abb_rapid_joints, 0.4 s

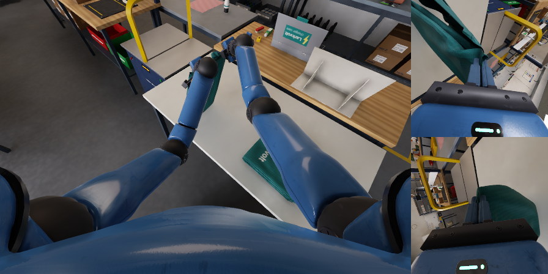R joints -6 61 42 12 -52 -122, 896 -96 351, 75 24 -62, -47 -47 -75, 6. L joints -24 40 83 -32 -81 -38, 751 49 350, 75 24 -62, 47 47 75, 7. Torso joints 736. Base. Head 0 60. Camera 98 0 846, 50 0 -87, 0 -100 0
T_ROB_R: MoveAbsJ [-5.9,60.9,41.8,11.7,-52.3,-122.5], vmax, fine, tool0;
T_ROB_R: g_MoveTo 6.3;
T_ROB_L: MoveAbsJ [-23.7,40.3,82.5,-31.8,-80.6,-38.1], vmax, fine, tool0;
T_ROB_L: g_MoveTo 6.5;
Set_torso [736.4];
Set_base [0.0,0.0,0.0];
Set_head [0.1,59.9];

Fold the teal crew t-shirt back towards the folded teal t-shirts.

T_ROB_R: MoveAbsJ [-3.5,53.9,49.0,14.4,-55.7,-126.2], vmax, fine, tool0;
T_ROB_R: g_MoveTo 4.2;
T_ROB_L: MoveAbsJ [-26.7,36.3,82.5,-32.6,-80.6,-33.0], vmax, fine, tool0;
T_ROB_L: g_MoveTo 5.8;
Set_base [0.1,0.0,0.0];
